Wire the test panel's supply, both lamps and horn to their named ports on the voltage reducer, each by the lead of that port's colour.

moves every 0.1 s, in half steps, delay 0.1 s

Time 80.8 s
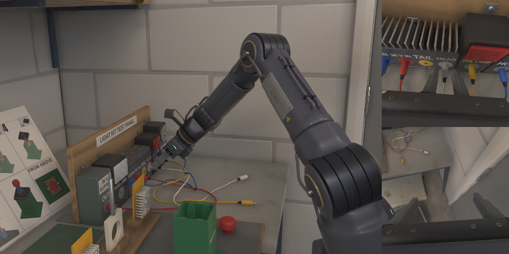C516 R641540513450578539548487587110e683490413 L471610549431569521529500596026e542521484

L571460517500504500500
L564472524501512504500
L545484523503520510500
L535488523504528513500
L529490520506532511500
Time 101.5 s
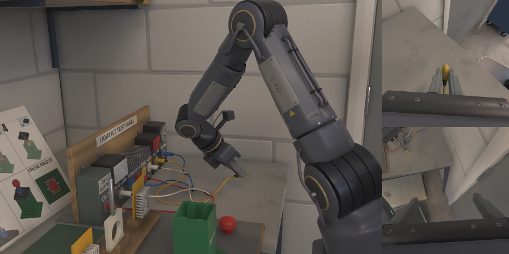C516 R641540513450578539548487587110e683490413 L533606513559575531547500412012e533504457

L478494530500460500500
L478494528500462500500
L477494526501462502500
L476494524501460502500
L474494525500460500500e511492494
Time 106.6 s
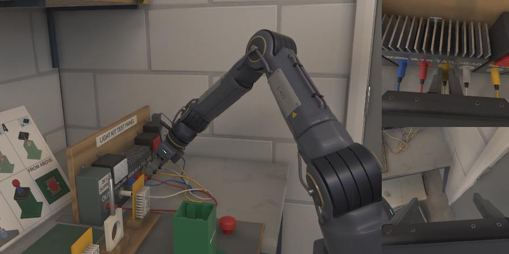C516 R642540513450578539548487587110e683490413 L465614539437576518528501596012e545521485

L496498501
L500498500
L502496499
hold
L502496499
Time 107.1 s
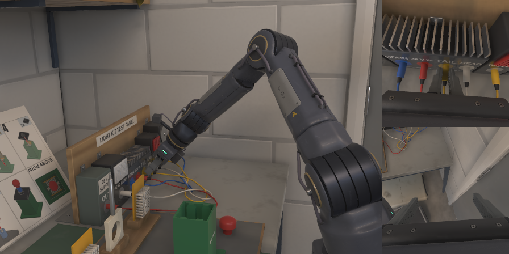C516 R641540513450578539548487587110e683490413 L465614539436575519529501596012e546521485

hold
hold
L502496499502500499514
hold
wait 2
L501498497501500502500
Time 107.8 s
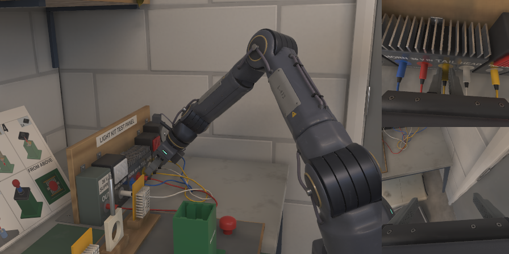C516 R641540513450578539548487587110e683490413 L465614539436575519529500596019e546521485

hold
L509490495
L522474491
L541452485501500502500
L560434477501500504500
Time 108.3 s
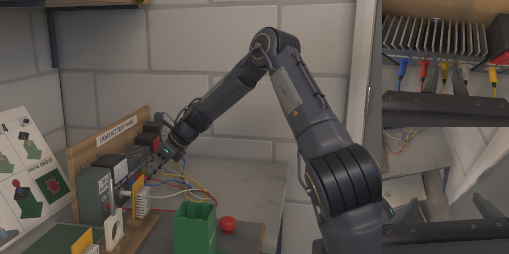C516 R641540513450578539548487587110e683490413 L467612539436574519529500596026e548519484

L572426470502500506500
L578426467503500510500
L579428464502500512500e592456454
L583428463502500512500e596460446
L583428463502498512500e590464440
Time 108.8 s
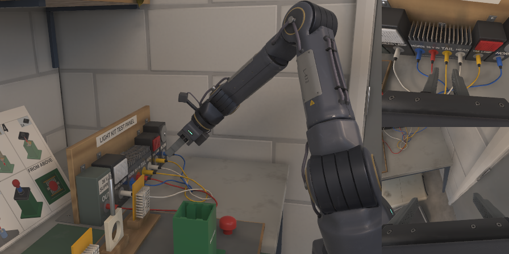C516 R641540513450578539548487587110e683490413 L484595532432570521529500596026e566505473

L583428463504498511500
L581430464504500511500
L576434463504500511500
L566444469
L547458477500498506500
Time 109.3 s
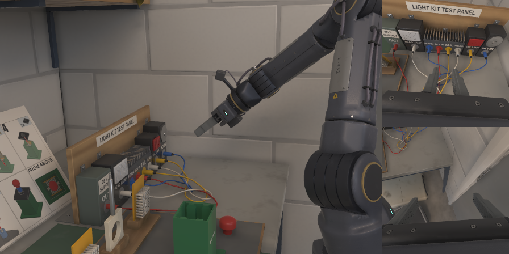C516 R641540513450578539548487587110e683490413 L505577522425562523529499596026e585497455

L529474485
L511488494
hold
hold
hold
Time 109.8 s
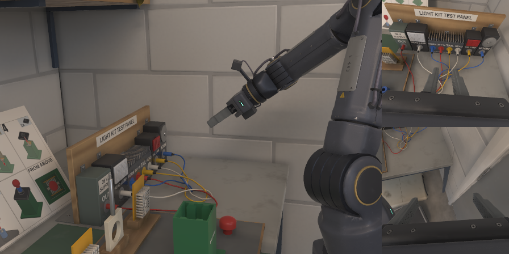C516 R641540513450578539548487587110e683490413 L512571519423560523529500596026e589495447

L501498497
hold
hold
hold
hold
hold
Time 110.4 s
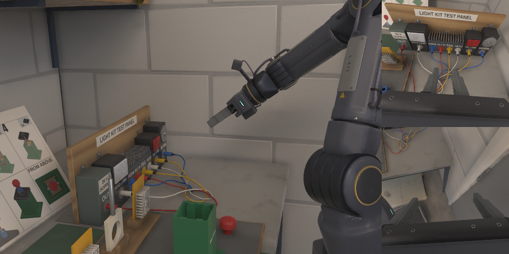C516 R641540513450578539548487587110e683490413 L512571519423560523529500596026e589495447

hold
hold
hold
hold
hold
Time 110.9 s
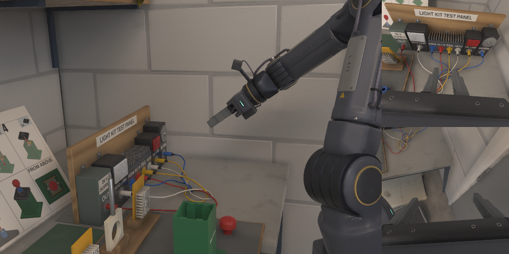C516 R641540513450578539548487587110e683490413 L512571519423560523529500596026e589495447

done
